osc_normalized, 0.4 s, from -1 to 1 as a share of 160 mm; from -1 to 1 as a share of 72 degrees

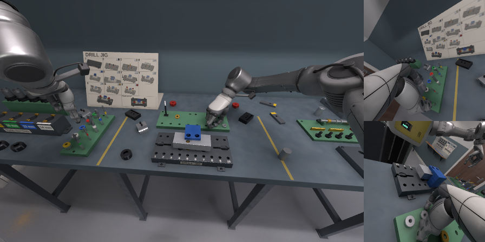R 643 -107 21, -2 2 -100, -65 76 3, 16, tips 16 28 122, 18 73 124, 7 47 80, -11 43 71. L 461 379 192, 0 0 -100, -71 -70 0, 15, tips 15 -28 134, 16 -73 135, 7 -47 80, -11 -43 71. Base. Head 5 40. Camera 140 9 466, 76 7 -65, 9 -100 0

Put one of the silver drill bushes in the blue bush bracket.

[0.000, 0.000, 0.000, 0.000, 0.000, 0.000, 0.88, -0.002, 0.018, 0.000, 0.000, -0.033, -0.001, 0.000, 0.000, 0.000, 0.000, 0.000, 0.000, 0.000, 0.000, 0.000, 0.000, 0.000, 0.000, 0.72, 0.000, 0.000, 0.000, 0.000, 0.000, 0.000, 0.000, 0.000, 0.000, 0.000, 0.000, 0.000, 0.000, 0.000, 0.000, 0.000, 0.000]
